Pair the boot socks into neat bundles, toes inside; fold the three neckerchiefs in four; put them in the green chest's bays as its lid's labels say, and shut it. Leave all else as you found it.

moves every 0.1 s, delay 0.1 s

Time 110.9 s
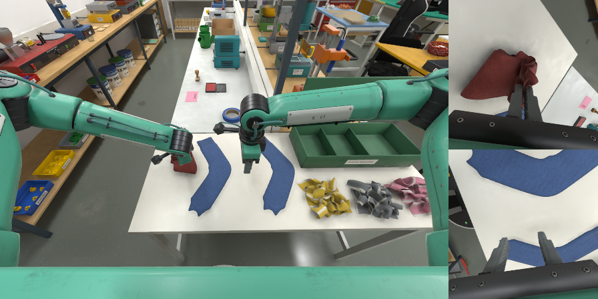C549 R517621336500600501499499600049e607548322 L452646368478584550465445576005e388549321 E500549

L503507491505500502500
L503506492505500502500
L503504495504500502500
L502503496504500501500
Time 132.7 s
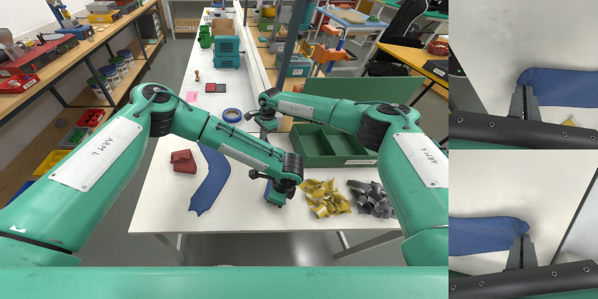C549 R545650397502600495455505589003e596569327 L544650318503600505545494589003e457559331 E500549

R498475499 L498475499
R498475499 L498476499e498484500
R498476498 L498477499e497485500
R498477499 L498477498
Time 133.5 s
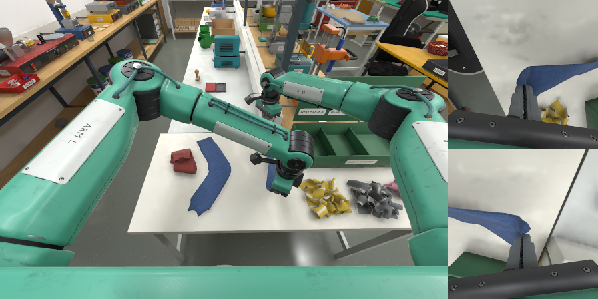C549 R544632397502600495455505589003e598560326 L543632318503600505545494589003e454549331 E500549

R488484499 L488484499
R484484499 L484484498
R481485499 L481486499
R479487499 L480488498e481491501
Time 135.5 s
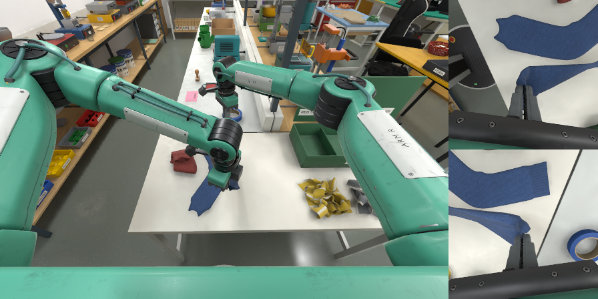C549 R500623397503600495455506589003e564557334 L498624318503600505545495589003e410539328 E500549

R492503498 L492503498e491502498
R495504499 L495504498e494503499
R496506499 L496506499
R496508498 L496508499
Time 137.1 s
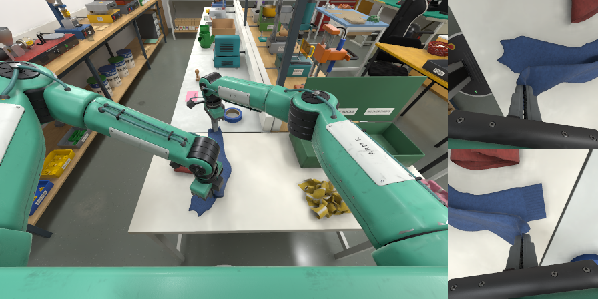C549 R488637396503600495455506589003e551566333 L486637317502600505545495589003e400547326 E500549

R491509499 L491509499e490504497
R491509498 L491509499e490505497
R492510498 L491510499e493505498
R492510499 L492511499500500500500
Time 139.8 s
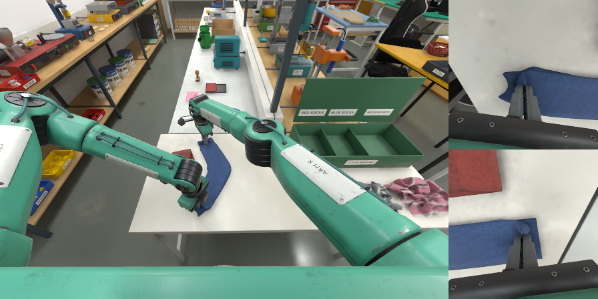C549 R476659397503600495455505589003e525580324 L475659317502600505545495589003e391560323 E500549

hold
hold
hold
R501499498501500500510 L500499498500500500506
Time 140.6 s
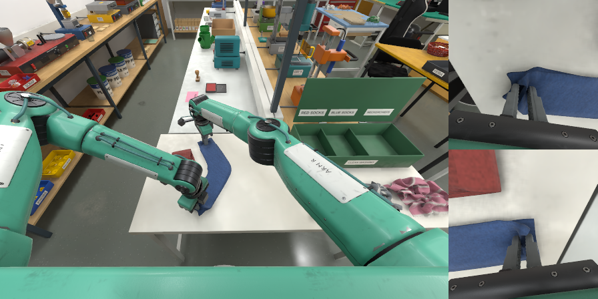C549 R475659397502600498455503589014e528580325 L474659316503600504545495589021e391561323 E500549

R500498500502500501505 L499500496500500500505
R500498500502500501500 L499499497
R501498500502500501504 L499499497501500500506e500498500
R501498500502500501500 L499499496e500497500
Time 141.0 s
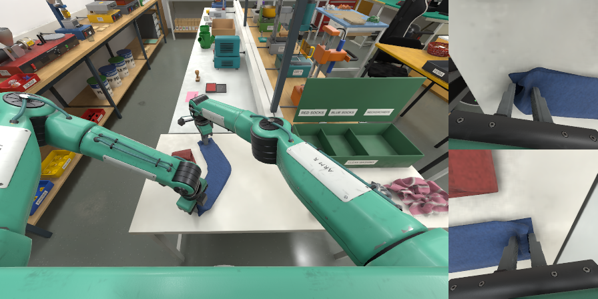C549 R475658398501600500455500589023e530579326 L474658315503600505545494589032e390560322 E500549

R501498500502500501505 L500499496500500500506
R501498500502500501500 L500499496
R501498499 L499500496
R501496499501501501500
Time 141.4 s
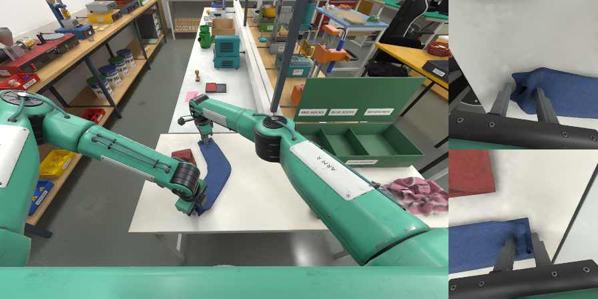C549 R474658399500600503455498589028e531579327 L473658314503600505545494589038e390560322 E500549

R500493498501500501503
R501488498501500501500
R502484498
R502482499
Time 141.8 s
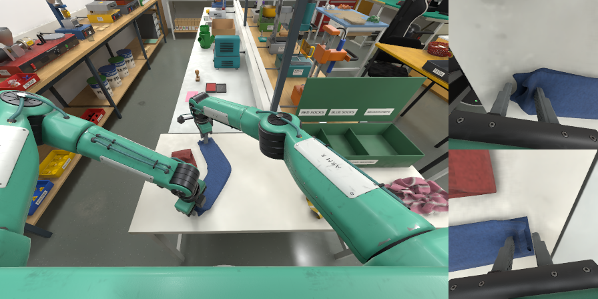C549 R474654399499600504455496589031e535577328 L473658314503600505545494589038e390560322 E500549

R501482498500500500503
R501482498501500500500
R502482498
R505483497500498501500e507489504
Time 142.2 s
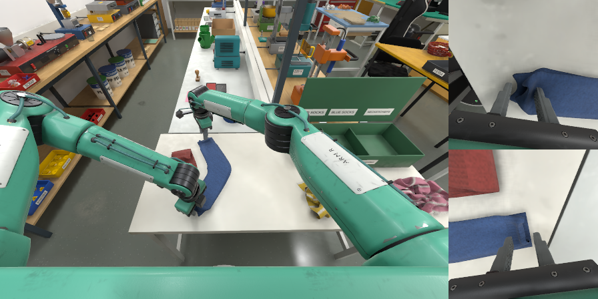C549 R474647399499600505455495589034e538572330 L473658314503600505545494589038e390560322 E500549

R509484495499497500503
R516484492499497500500
R521484489500497500500
R528483487500497500500
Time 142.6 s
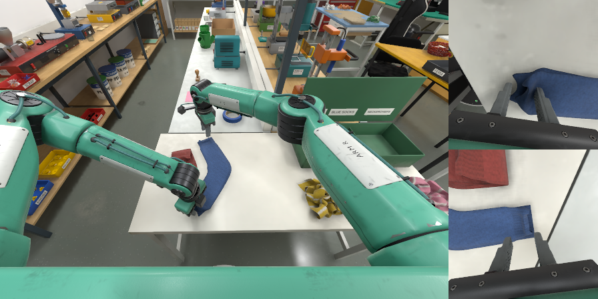C549 R480640397498600504451496587037e549566333 L473658314503600505545494589038e390560322 E500549

R532482485499497500504
R536482483499497499500
R539483481499497499500
R542483480499497500500
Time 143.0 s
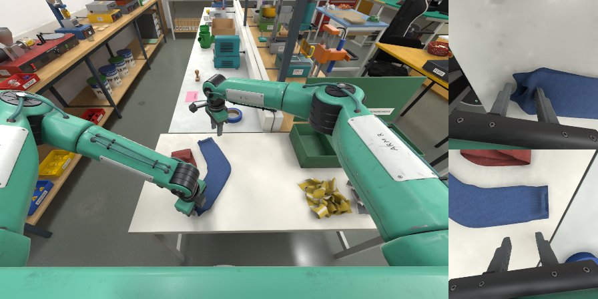C549 R492633391499600504448496585041e564561334 L473658314503600505545494589038e390560322 E500549

R544483480499497500500
R544483480499497499500
R543484480499497499504
R542485480499497500500
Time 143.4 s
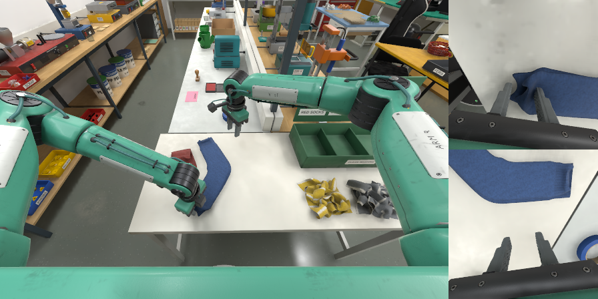C549 R513626382499600503443497582042e590555329 L473658314503600505545494589038e389560322 E500549

R541487481499497500505
R536488483499497499500
R533489484498497499500
R528491486498497499500e523494488
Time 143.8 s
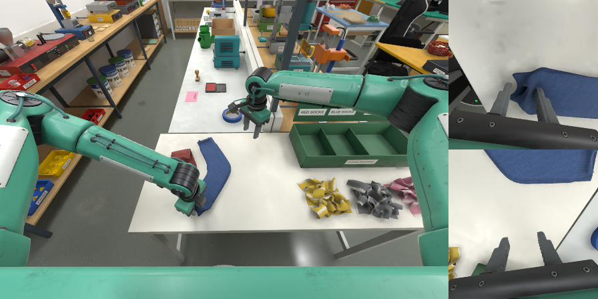C549 R527621375499600502440498580047e603552324 L472658314503600505545494589038e389560322 E500549

R523492489499497499503e519494489
R516494492500497500500e512497493
R510497494499497500500
L500499499
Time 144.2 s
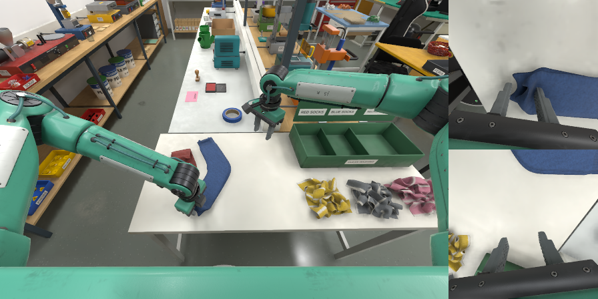C549 R536619371500600501436499577050e612550319 L473658314503600505545494589038e389560322 E500549

hold
hold
R500499499
hold
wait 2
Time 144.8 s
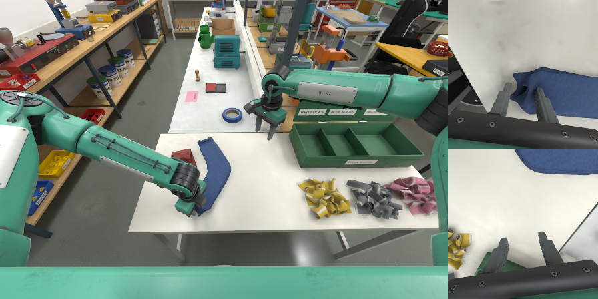C549 R537619371500600500436500577050e613550319 L473658314503600505545494589038e389560322 E500549

R501499499
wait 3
L500500499
L500502500501500500500
L500503500
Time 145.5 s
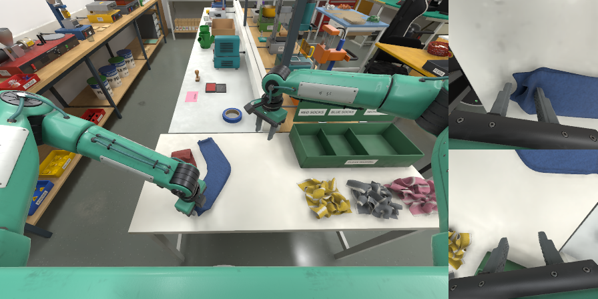C549 R537619371500600500436500577050e613550319 L473659314503600505545494589038e389560322 E500549

L501503500502500499500
L501503500
hold
hold
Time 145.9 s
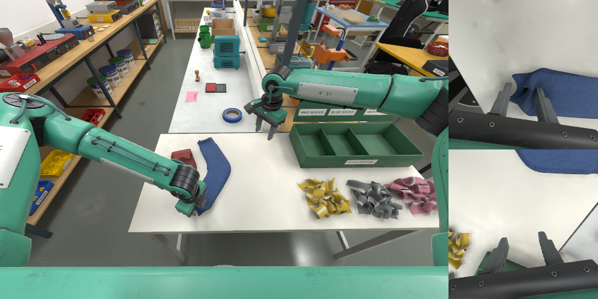C549 R537619371500600500436500577050e613550319 L473659314504600507545492589038e389561322 E500549

hold
hold
hold
L500501499
hold
hold
hold
L500502499
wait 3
L500502500500500500495
L500501501
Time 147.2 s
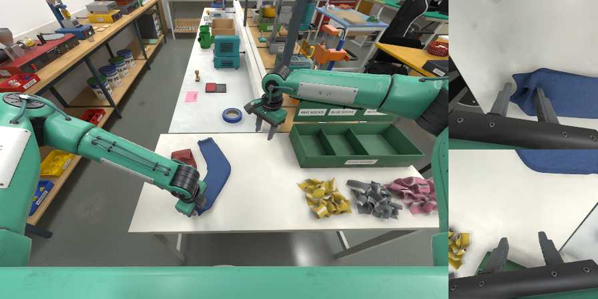C549 R537619371500600500436500577050e613550319 L473659314504600507545492589038e389561322 E500549

L501501502500500500495
L501501502
L501501501500500500494
L501502502
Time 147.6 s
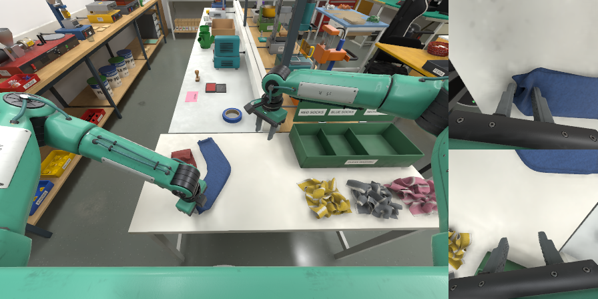C549 R537619371500600500436500577050e613550319 L473659315504600507545492589023e390561322 E500549

L501502502500500500496
L501501502
L501502501500500500495
L501502502
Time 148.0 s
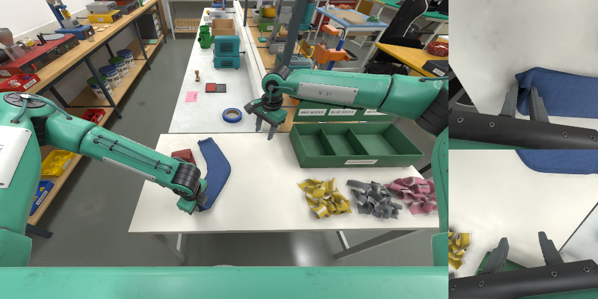C549 R537619371500600500436500577050e613550319 L474659316504600507545492589018e390561323 E500549

L501502501499500501496
L501502502
L501502502500500500497
hold
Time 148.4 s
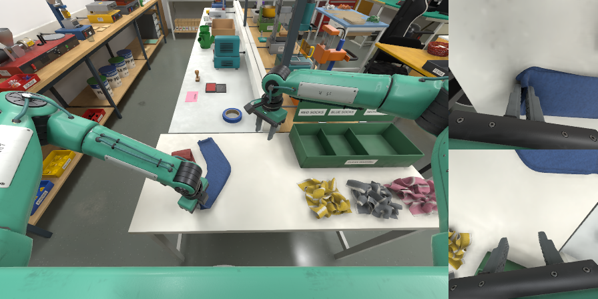C549 R537619371500600500436500577050e613550319 L474659318503600507545492589004e391561323 E500549

L500501500
hold
L500502500
hold
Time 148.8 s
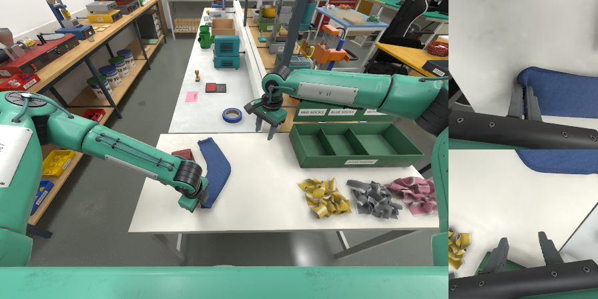C549 R537619371500600500436500577050e613550319 L475659318504600507545492589004e391561323 E500549

hold
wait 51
L500498499499500501500
L500495500497500502500
L501491501497500502500
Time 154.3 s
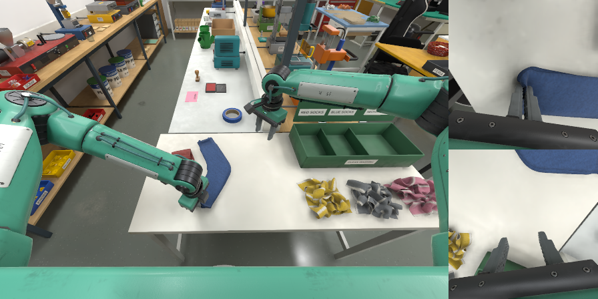C549 R537619371500600500436500577050e613550319 L475658318502600505545494589004e391560323 E500549

L502486501497500502500
L502484502497500502500
L502485503496500502500
L503486506495500502500
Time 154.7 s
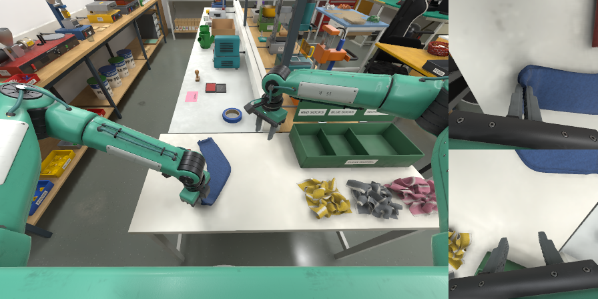C549 R537619371500600500436500577050e613550319 L475652319499600500545500589004e393555324 E500549

L505486509494500503500
L506487512494500504500
L507488514493500504500
L506491512493500503500
